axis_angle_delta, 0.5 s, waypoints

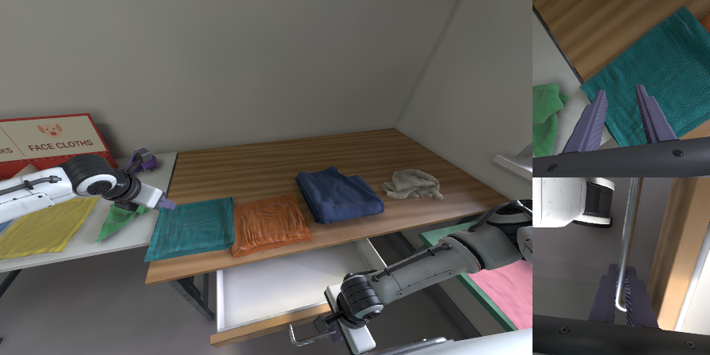R 191 -228 692, -10 0 -99, 99 1 -10, 12. L 580 226 926, 47 -8 -88, -46 -87 -16, 40. Base. Head -12 42. Camera 152 -17 1369, 73 -15 -67, -21 -98 0

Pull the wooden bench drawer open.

right position: -3.9 0.0 -0.1; rotation: 0.02 0.99 -0.12 5.2; gripper: 3.2
left position: -0.1 0.0 0.0
base: 0.0 0.0 0.0
head: 0.1 -0.1
